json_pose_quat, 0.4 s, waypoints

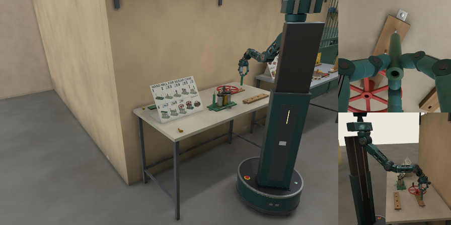R 598 247 165, 0 0 -100, -76 -65 0, 14, tips 0 -15 151, 13 8 151, -14 8 152. Base. Camera -1749 505 797, 89 19 -41, 19 -98 -3
{"arm": {"position": [0.598, 0.247, 0.165], "rotation": [0.002, -0.908, 0.419, 0.000], "gripper": 0.014, "thumb": [0.000, -0.015, 0.151], "index": [0.013, 0.008, 0.151], "middle": [-0.014, 0.008, 0.152]}, "base": [0.000, 0.000, 0.000]}

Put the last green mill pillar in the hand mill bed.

{"arm": {"position": [0.474, 0.289, 0.234], "rotation": [-0.001, -0.963, 0.269, 0.007], "gripper": 0.000, "thumb": [0.000, 0.004, 0.140], "index": [-0.012, -0.006, 0.133], "middle": [0.012, -0.007, 0.132]}}
